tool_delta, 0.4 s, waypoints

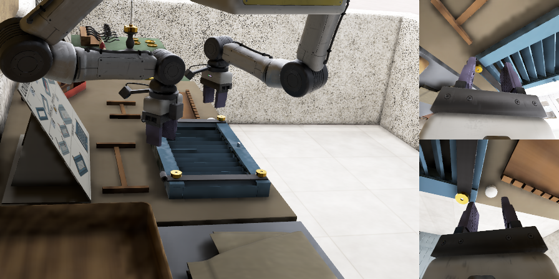R 63 522 1708, 0 100 0, -64 0 77, 46. L -73 486 1261, 0 100 0, 50 0 87, 50. Base. Camera 1412, 3 36 93, 100 -9 0

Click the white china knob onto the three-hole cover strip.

R499507535500500499500 L576524482500500398499 B500500500
